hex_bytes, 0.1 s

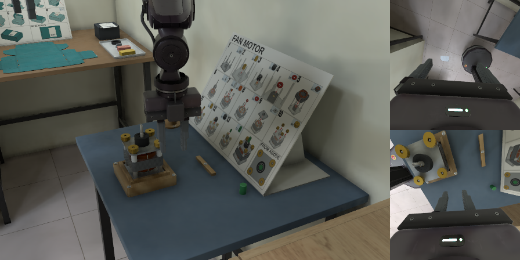R -46 421 751, 0 100 0, 97 0 23, 34. L -515 237 1242, 0 100 0, 65 0 -76, 110. Base. Camera 546, 0 46 89, 100 0 0

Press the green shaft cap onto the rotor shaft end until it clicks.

7C090986E803804998B0D8008057FE800800800000800800800
